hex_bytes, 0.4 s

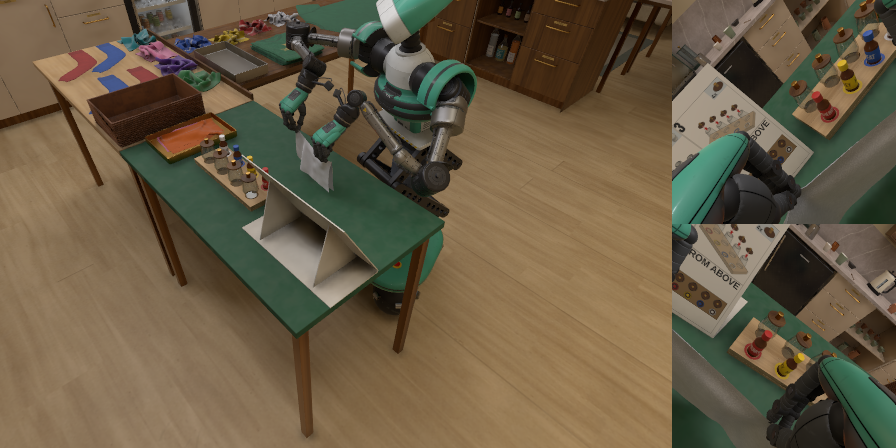R -132 808 1329, 0 100 0, -77 0 -64, 0, tips 16 32 123, 24 45 124, 6 44 124, -10 43 56, -22 42 51. L -27 810 1157, 0 100 -1, 91 0 42, 0, tips 16 -43 123, 24 -47 124, 6 -43 123, -10 -43 56, -22 -42 51. Base. Camera 1792, 1 69 72, 100 -2 0

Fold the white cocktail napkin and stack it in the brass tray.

800800800800800800FFF800800800800800800800800800800800800800800800800800800800800800FFF8008008008008008008008008008008008008008008008F8274704
